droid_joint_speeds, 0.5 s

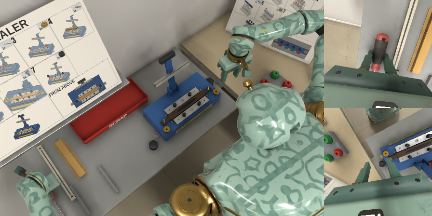R joints 131 47 -106 123 -102 103 -134, 405 -186 171, 0 -1 -100, 10 100 -1, 46. L joints 90 91 -92 92 -114 75 -13, 445 584 19, 26 3 -97, 10 -100 -1, 32. Torso joints 266. Base. Camera 1 392 1096, 41 -27 -87, -55 -83 1

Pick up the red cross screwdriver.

[-0.22, 0.11, 0.53, -0.04, 0.56, -0.41, 0.18, 0.58, 0.06, 0.08, 0.16, 0.21, 0.13, 0.29, -0.49, 1.00, 0.000, 0.000, 0.000, 0.000]
